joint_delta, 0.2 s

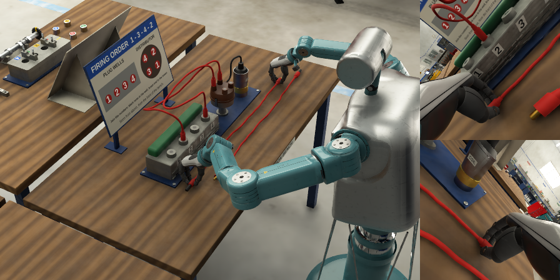R joints 60 61 -51 79 58 -53 15, 610 -468 815, 0 -8 -100, 100 0 0, 12, tips 15 33 124, 24 60 125, 6 60 125. L joints 88 49 -92 98 44 -62 62, 603 258 816, 0 8 -100, -100 0 0, 11, tips 15 -34 124, 23 -61 125, 7 -60 125. Torso joints 226. Base. Camera -290 1657 2339, 39 -67 -63, -87 -50 -1

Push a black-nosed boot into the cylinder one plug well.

R500499500498500500499488t503526489i498487495m499488495 L500499499499499499500489t503474489i498514495m499513494
